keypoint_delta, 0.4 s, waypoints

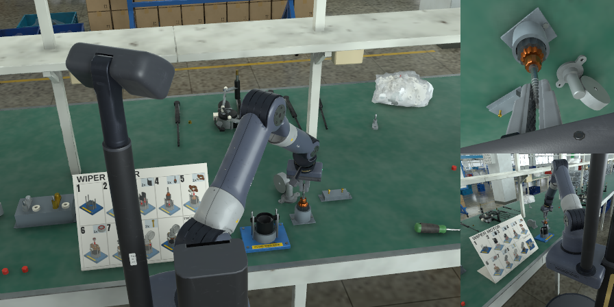R 226 1067 1499, 7 94 33, -98 0 21, 7. Base. Camera 1200, -1 53 85, 100 2 0

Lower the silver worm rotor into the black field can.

R494435499495501501508501499 B500500500
